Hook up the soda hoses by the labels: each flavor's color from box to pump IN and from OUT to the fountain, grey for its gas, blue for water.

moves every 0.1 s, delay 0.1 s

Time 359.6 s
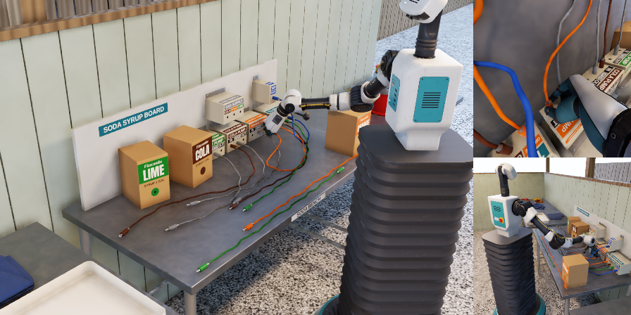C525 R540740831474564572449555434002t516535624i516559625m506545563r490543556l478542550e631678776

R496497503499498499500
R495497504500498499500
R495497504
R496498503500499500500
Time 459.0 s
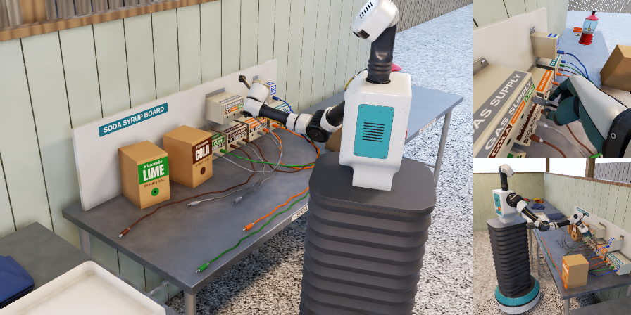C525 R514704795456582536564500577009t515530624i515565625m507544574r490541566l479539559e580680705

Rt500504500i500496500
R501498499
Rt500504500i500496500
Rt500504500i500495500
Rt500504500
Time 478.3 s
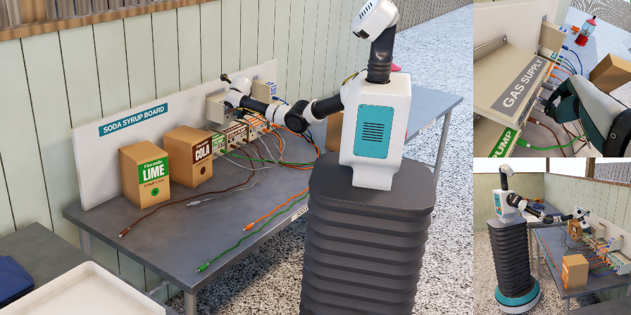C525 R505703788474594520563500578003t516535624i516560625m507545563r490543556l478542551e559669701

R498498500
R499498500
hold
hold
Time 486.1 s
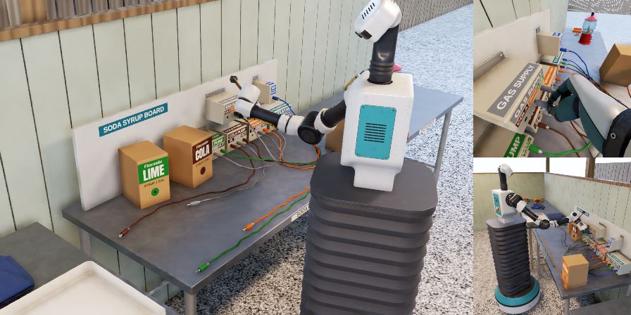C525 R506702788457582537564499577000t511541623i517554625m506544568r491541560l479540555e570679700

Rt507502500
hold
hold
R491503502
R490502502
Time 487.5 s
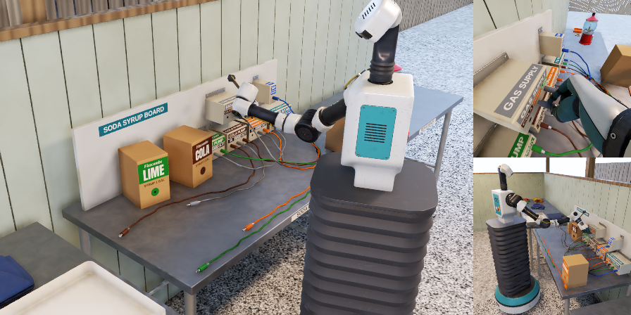C525 R504701789457582537564499577000t504543621i517555626m506544568r490541560l479540555e567677700

R491504500
R491503501
R492502502
hold
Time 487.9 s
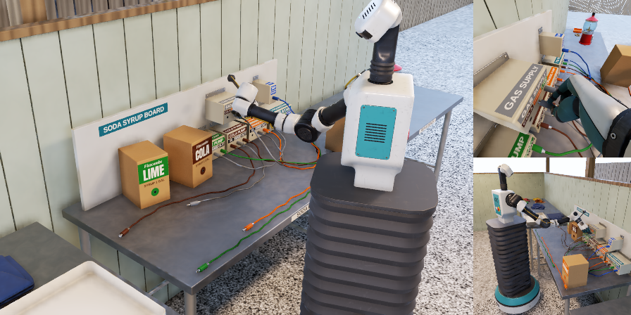C525 R504701789457582537564499577000t504543621i517556626m506544568r490541560l479540555e567677700

R493502503
R495504503
R498504500
R498505497
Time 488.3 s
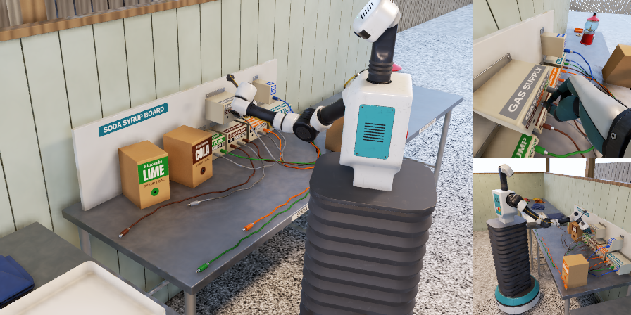C525 R502701790456582537564500577000t515542623i517555626m506544568r490541560l479540555e567677700

R498506497
R497506497
R496506496
R496504496
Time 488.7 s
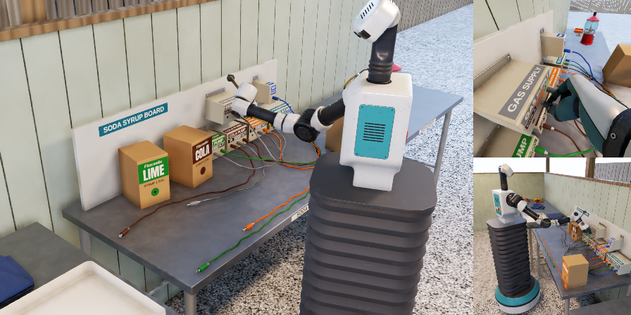C525 R502701790456581537564499577000t515542623i517555626m506544568r490541560l479540555e567677700

R497504497
Ri500493497
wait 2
R498504497
hold
R499502497
R501501498
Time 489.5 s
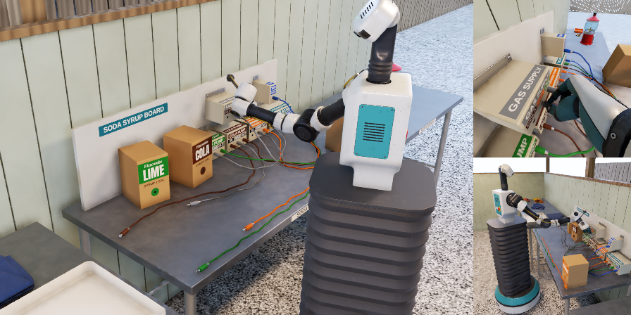C525 R502701790456582537564499577000t515542623i516556625m506544568r490541560l479540555e567677700

hold
R500500498
hold
hold
R500498499500500500500
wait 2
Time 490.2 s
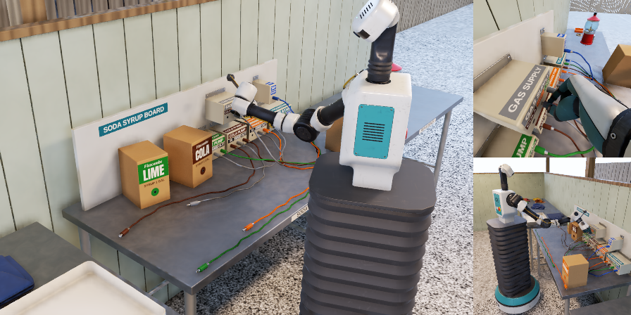C525 R502701790456582537564500577000t515542623i516555625m506544568r490541560l479540555e567677700

hold
R501498499
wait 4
Rt500501500i500497499m500500501r500500501l500500501
Rt500495501i500503500m500500502r500500502l500500502
Rt500489501i499509500m500498504r500499505l501498503
Rt500487501i499511501m500498504l500499504
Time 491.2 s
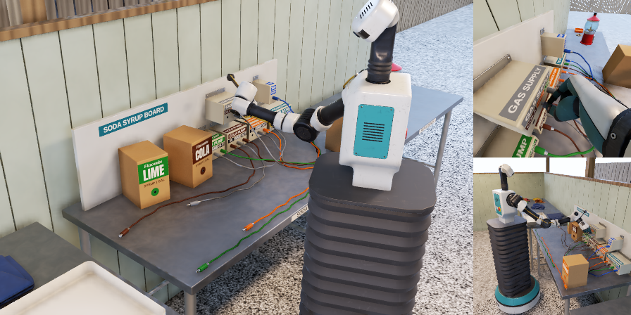C525 R502701790456582537564500577000t515537624i516556624m506543570r490541562l479540557e567677700

Ri499510501m500499503l500499503
Ri499505501r500500502
Rm500501501
Rm500501501
Rm500501501
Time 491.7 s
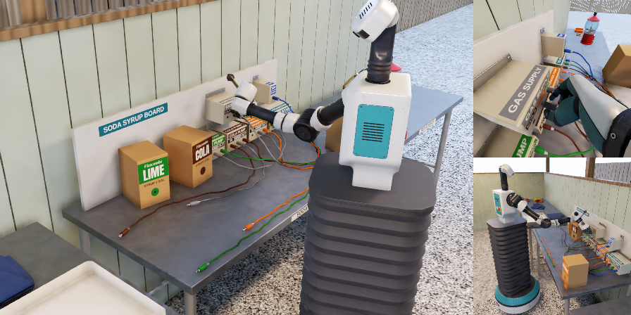C525 R502701790456582537564500577012t515528624i515566626m506543573r490540566l478539560e567677700

Rm500501501
R503500496
R507503492
R511506490
R513505490
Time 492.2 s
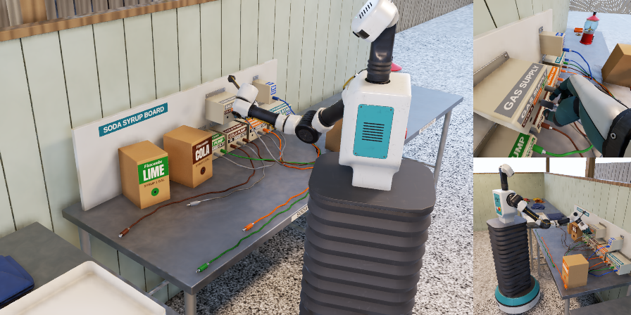C525 R505703788456582537564500577012t515528624i515566626m506543574r490540566l478539560e571680700

R511503492
hold
hold
hold
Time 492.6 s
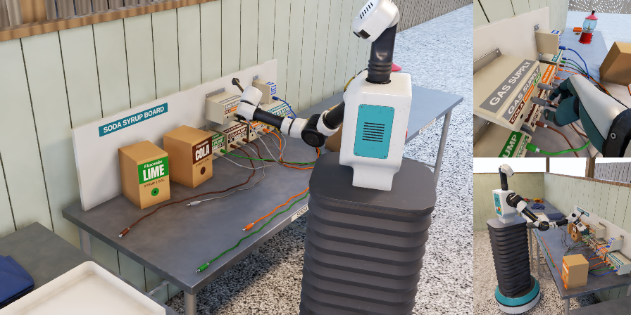C525 R507704787456582537564500577012t515528624i515566626m506543574r490540566l478539560e574682700

hold
Rt500504500i501493499
hold
Rt500504500i501494500
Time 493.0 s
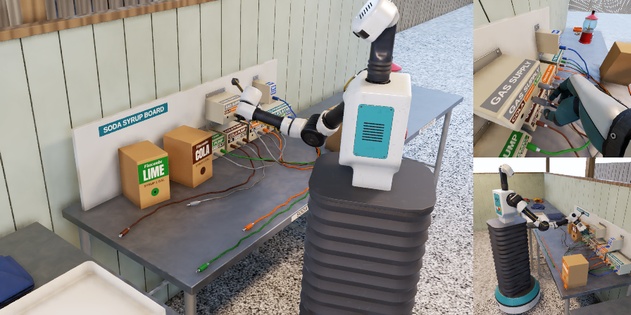C525 R507704787456582537564500577009t515529624i516563625m506543574r490540566l478539560e574682700

Rt500503500i500496500
Rt500503500i500496500
Rt499503500i500495500
Rt499504500i500496500
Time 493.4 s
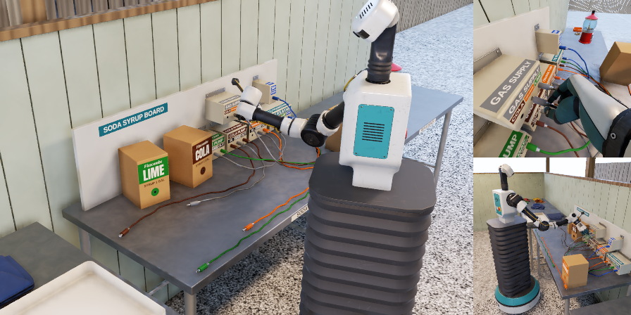C525 R507704787456582537564500577001t515534624i516557626m506544574r490540566l478539560e574682700

Rt500504500i500501500
Rt500502500
Rt500504499i501493498r500500499
Rt501509497i502487496m500500497r500500497l501501498
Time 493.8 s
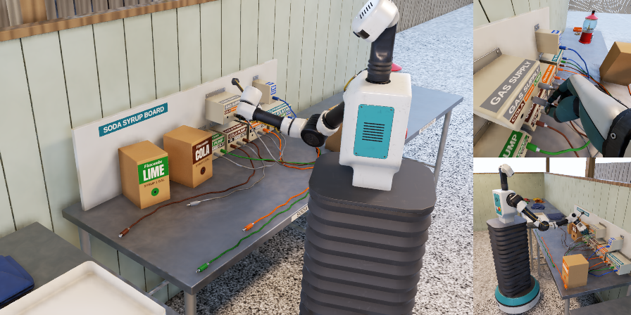C525 R507704787456582537564500577000t515536624i516557626m506544574r490540566l478539560e574682700

Rt502513495i503483494
Ri503484494m500500497r500500497l501501497
Rm500500497r500500497
Rm500500497l501500498
Rm500500497r500500497l500500498
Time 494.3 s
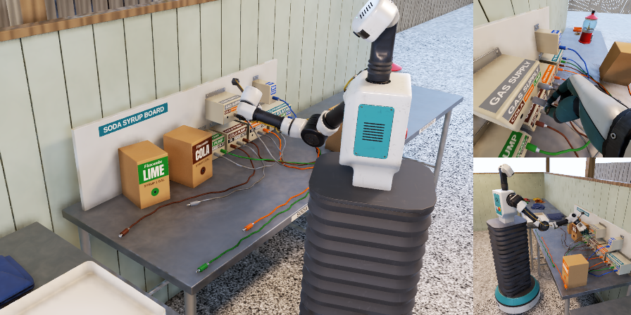C525 R508704787456582537564500577000t516536624i517554625m506544569r490540561l479540556e574682700

Rm500500497l500500498
hold
R500496499m500500497r500501497l500501498
R500494499
R498494500m500500497l500501498
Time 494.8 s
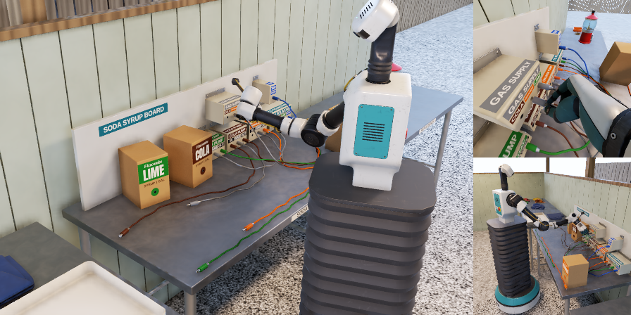C525 R507704787456582537564500577000t516536624i517554625m507544565r490541558l478541553e574682700

R497496501
R496496501m500501498r500501499l500501498
R495496502
hold
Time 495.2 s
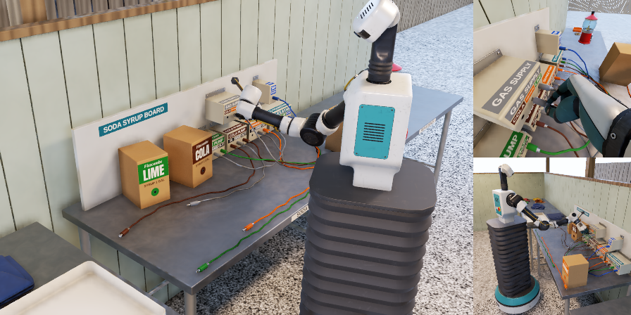C525 R507703787456582536564500577000t514536624i517554625m507544563r490541557l478542551e573681700

R495497501r500501499
hold
hold
R496497502
R495497504
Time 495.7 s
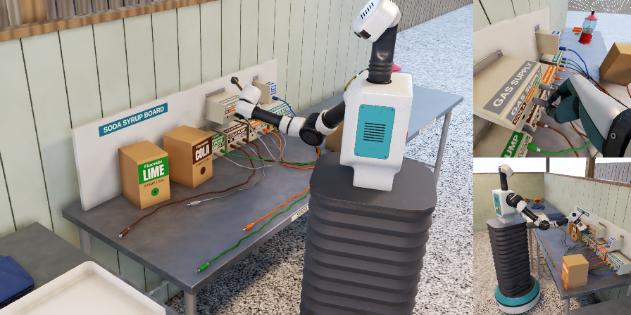C525 R507703787456582536564500577000t513536624i517555625m507545563r490542556l478542551e572681700

R493496504
R491496504
R489496504
R488496504
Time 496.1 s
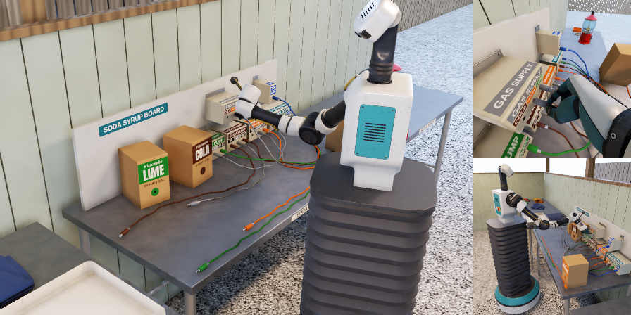C525 R507703788457583536564500577000t512536624i516555625m507545563r490542556l478542551e571680700

Rt504508498i501490497l501500501
R489497503t504506499i501492498m500500502r500500502l501499502
Rt504507498i502490497m500499503r500500503
Rt504506499i502490497m500499504l500499503
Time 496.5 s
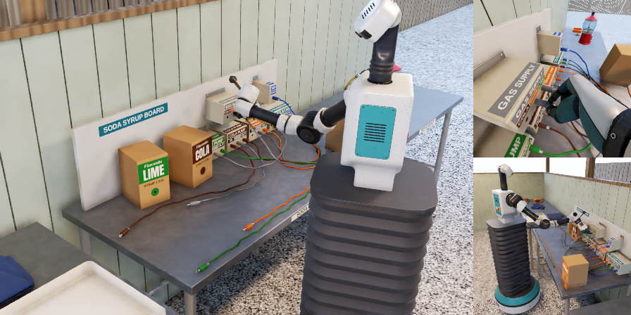C525 R505703788457583537564499576000t512537624i516556626m507545563r490542556l478542551e569679700

Rr500499502
R493498501m500500502
R497498499t502502499i501494498m500500502r500500502l500500502
R502498498t502496500i500502499m500499504r500499505
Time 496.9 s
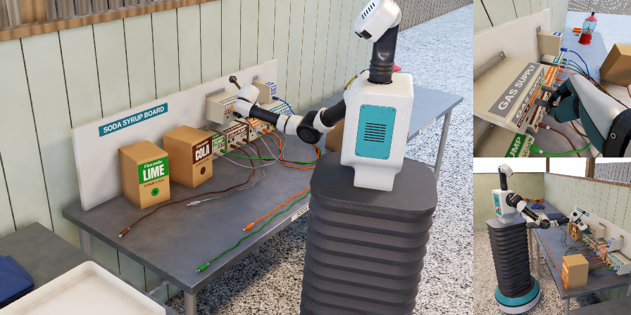C525 R505702788457582537564500577000t513537624i516557626m507544567r490541560l478541554e570679700

R502499498t501492501i499507499m500498504l501498504
R501498497t501492501i499508499m500499504r500499505
R502493496i499508499r500500502l501499503
R505488495m500501502r500500502l500500502
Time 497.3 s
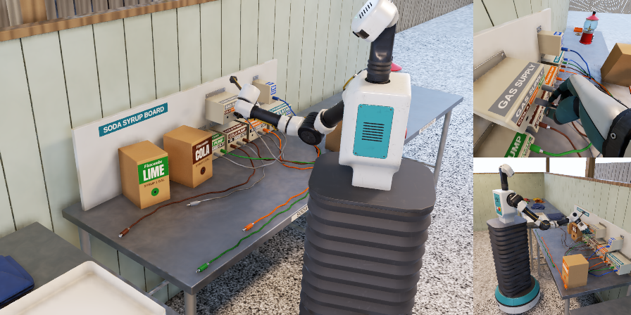C525 R505702788456582537564500577007t515530625i515563625m507542572r491540565l479539558e572680700

R509483493i500501500
R511480489500499500500m500501501
R513477479500495499500
R512477468499490499500
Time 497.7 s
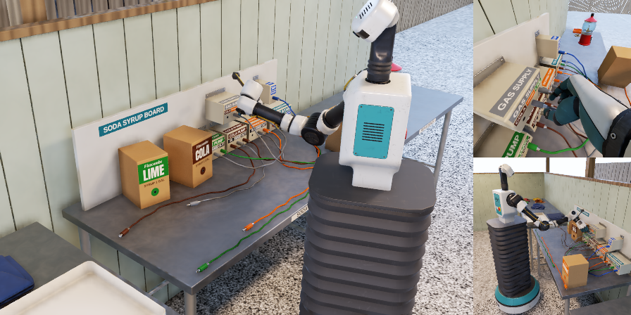C525 R509696784455582536563500578011t515529625i515566625m507543574r491540566l479539560e578682701

R509480461499486499500
R505485460499483498500
R500493459499481498500
R495498459499480498500
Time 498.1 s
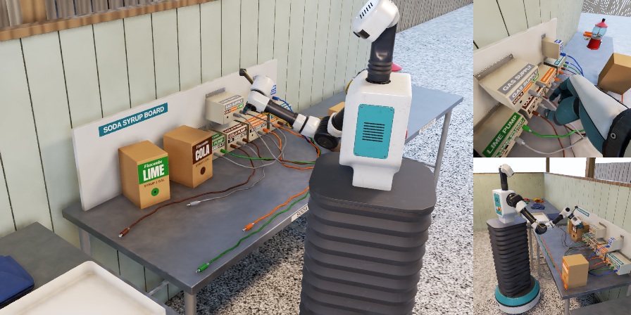C525 R512689768451583525545499589011t515529625i515565625m507544574r491540567l479539560e591686702

R491503460499481498500
R489507461499481498500
R489512463499481498500
R489516465499481498500
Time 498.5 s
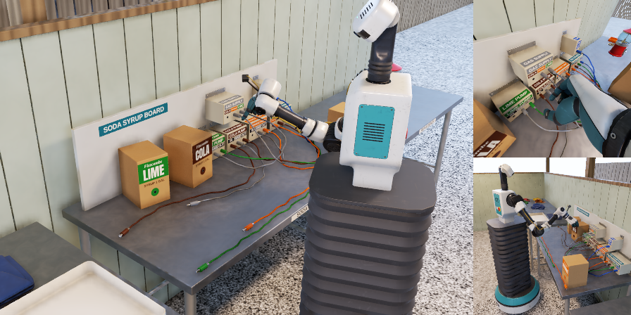C525 R508691751448585510518499598011t515529625i515565625m507544574r491540567l479539560e596691697

R490520466500482498500
R491524468500482498500
R493527471499481498500
R494530474499481498500
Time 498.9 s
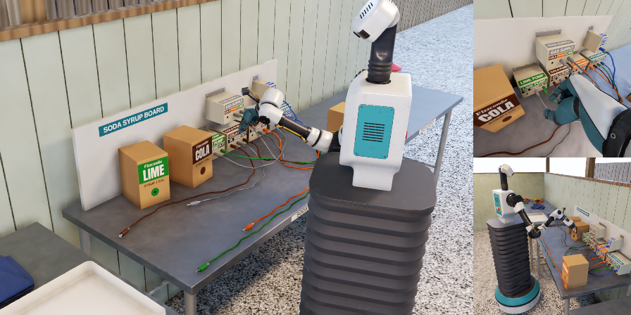C525 R504701737450587496491500600011t515529625i515565625m507544574r491540567l479539560e600696689

R495532476499481499500
R495534478499481499500
R496534478499482498500
R496531479499483498500
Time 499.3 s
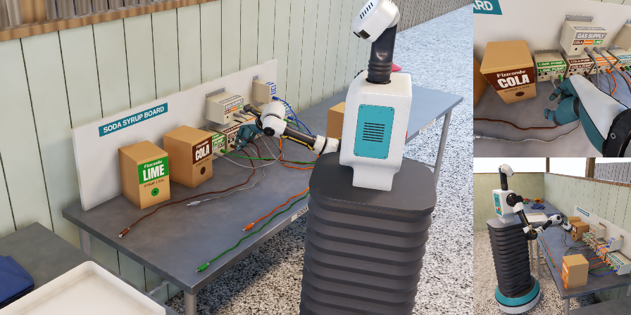C525 R502716727456588481463502593011t515529625i515565625m507544574r491540567l479539560e605698685

R497519487500489499500
R499505495
R500499499
hold
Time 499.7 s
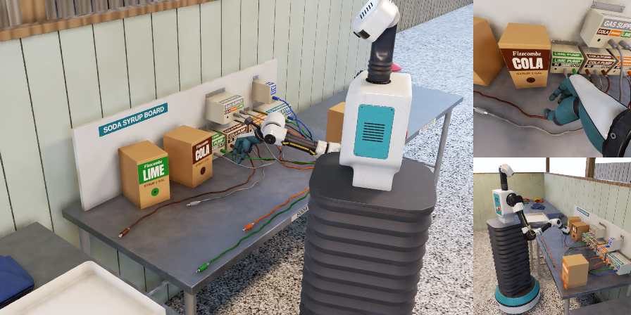C525 R501723722460588476452502588011t515529625i515565625m507544574r491540567l479539560e606699683

hold
hold
hold
R499499499
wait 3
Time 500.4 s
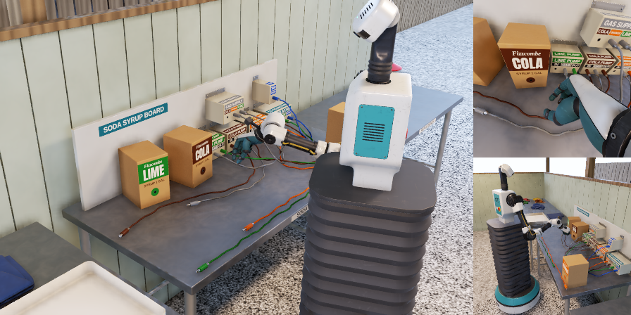C525 R501723722460588476452502588011t515529625i515565625m507544574r491540567l479539560e606699683

B502504501
B506514503
B512528505
B518540507
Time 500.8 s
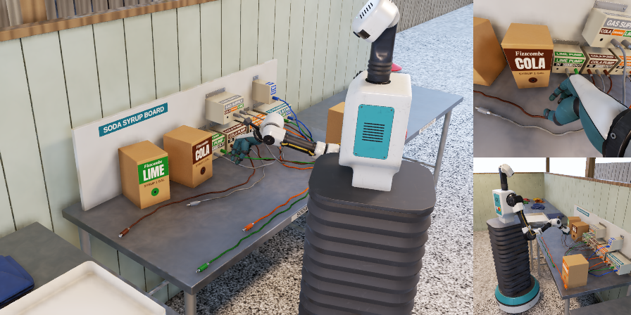C525 R497723718460588475451503587011t515529625i515565625m507544574r491540567l479539560e601699678

B521547508
B522550509
B521547509
B517538507
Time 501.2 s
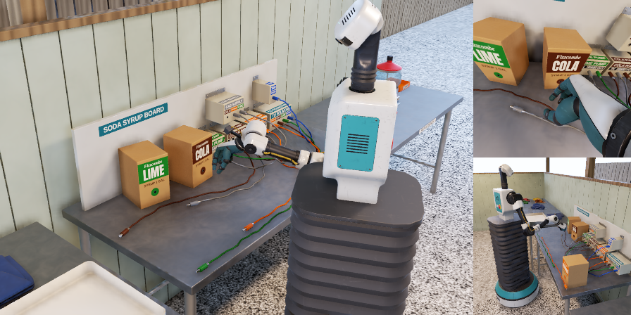C525 R478723695461588475449502586011t515529625i515565625m507544574r491540567l479539560e585699660

B511526505
B504511502
hold
hold
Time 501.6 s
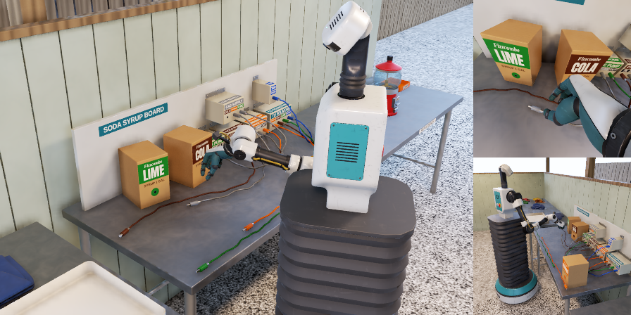C525 R473723689461588474448502586011t515529625i515565625m507544574r491540567l479539560e580699655

hold
hold
hold
hold
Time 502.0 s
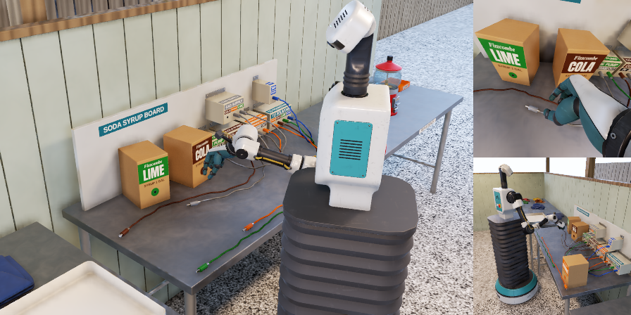C525 R474723689461588474448502586011t515529625i515565625m507544574r491540567l479539560e580699655

hold
hold
hold
hold
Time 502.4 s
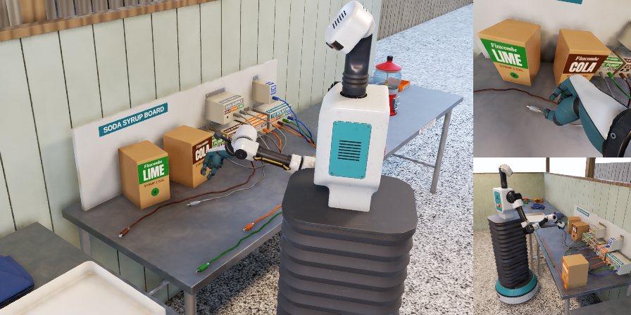C525 R473723690461588474448502586011t515529625i515565625m507544574r491540567l479539560e580699655

R497516500
R495532501
R495533502
R497526502
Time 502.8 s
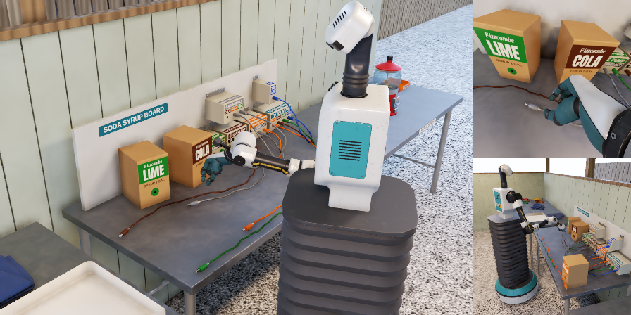C525 R472734690461588474448503585011t515529625i515565625m507544574r491540567l479539560e578701651

R498520502
R499515501
R499507500
hold
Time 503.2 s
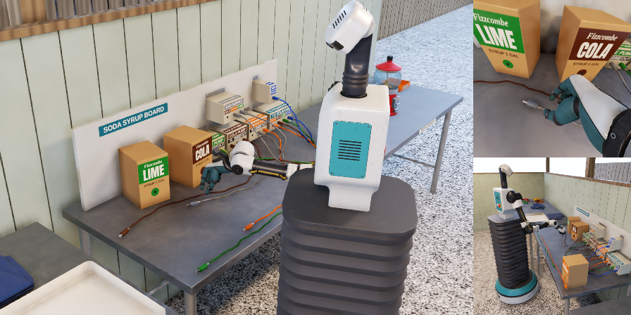C525 R471741691461588474448503585011t515529625i515565625m507544574r491540567l479539560e577701650

hold
hold
R493503494500501500500t500499500
R485509489500503500500
R482512487500503500500
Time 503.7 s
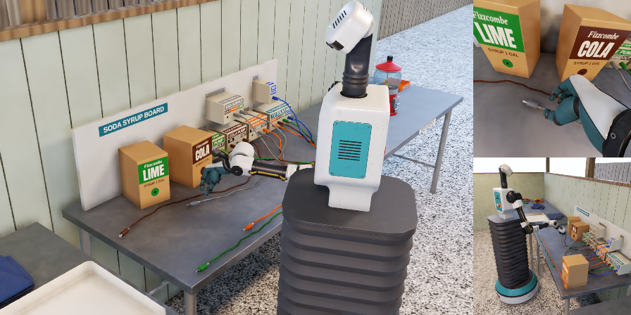C525 R469742690461588474449502586011t515528625i515565625m507544574r491540567l479539560e573702646

R484513488500502500500
R489513491
R494512495
R497508498
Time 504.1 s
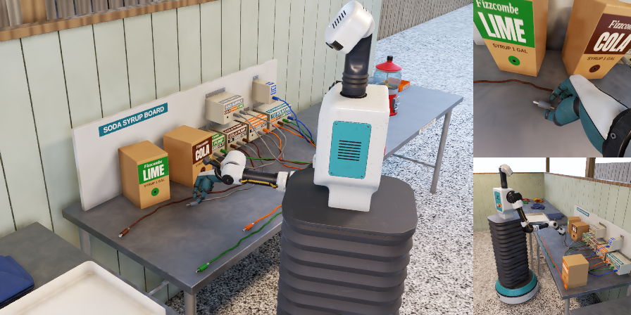C525 R463748686460588475451503587012t515528625i515565625m507544574r491540567l479539560e567703641

R499506499
R500505499
R501503498
R501502498
